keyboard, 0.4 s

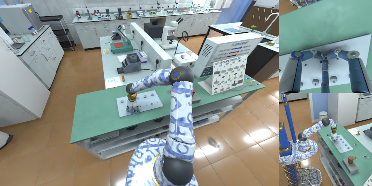R -52 717 462, 0 100 0, -88 0 48, 12, tips 0 -14 132, 13 6 132, -12 6 132. Base. Camera 732, 0 74 67, 100 0 0

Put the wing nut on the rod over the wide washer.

> d6 r35 w1 x12 index -1 1 0
